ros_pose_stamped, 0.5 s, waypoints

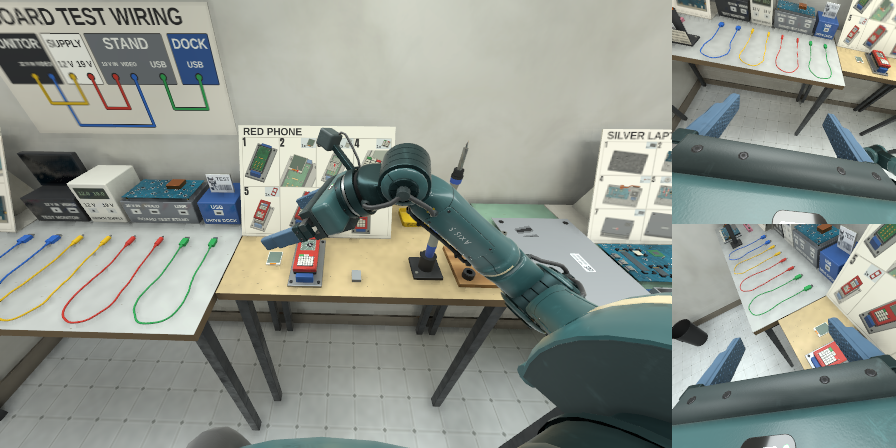R 466 -93 220, 55 64 -54, 75 -66 -2, 110. L 299 494 213, 79 -35 -50, -43 -90 -4, 110. Base. Head -22 38. Camera 109 -33 486, 73 -30 -61, -38 -93 0
right_pose: {position: {x: 0.4657, y: -0.0930, z: 0.2204}, orientation: {x: -0.802, y: -0.358, z: -0.433, w: 0.203}}
right_gripper: {position: 0.1100}
left_pose: {position: {x: 0.2987, y: 0.4941, z: 0.2127}, orientation: {x: 0.841, y: -0.202, z: 0.494, w: 0.093}}
left_gripper: {position: 0.1100}
base: {forward: 0.0000, left: 0.0000, turn_left: 0.000}
head: {pan: -0.388, tilt: 0.660}

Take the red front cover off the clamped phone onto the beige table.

right_pose: {position: {x: 0.5229, y: -0.1253, z: 0.1789}, orientation: {x: -0.892, y: -0.124, z: -0.428, w: 0.082}}
left_pose: {position: {x: 0.2987, y: 0.4942, z: 0.2127}, orientation: {x: 0.841, y: -0.202, z: 0.494, w: 0.093}}
base: {forward: -0.0002, left: -0.0001, turn_left: 0.000}
